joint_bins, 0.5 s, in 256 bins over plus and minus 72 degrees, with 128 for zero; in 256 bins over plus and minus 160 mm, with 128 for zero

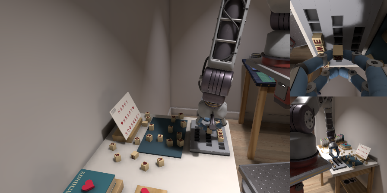R joints -38 56 108 -26 44 77, 561 196 71, -13 -49 -86, 97 -26 0, 13, tips 19 -15 146, 18 14 146, -18 7 143, -18 -6 143. Torso joints 553. Base. Camera 800 862 491, 0 -92 -40, -100 3 -6

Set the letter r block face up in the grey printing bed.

127 135 123 127 131 129 0 128 128 128 128 128 128 128 128 128 128 128 128 128 128 128 128
